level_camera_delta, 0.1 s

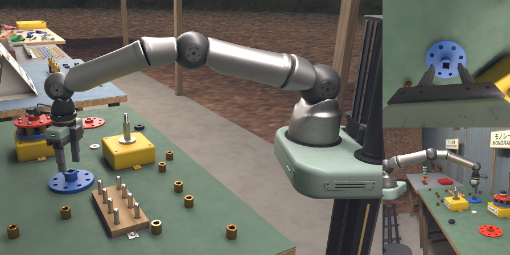R -349 461 942, -1 100 0, 27 0 96, 58. Base. Camera 527, 0 35 94, 100 0 0

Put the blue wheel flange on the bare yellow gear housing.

R501529500 B500500500
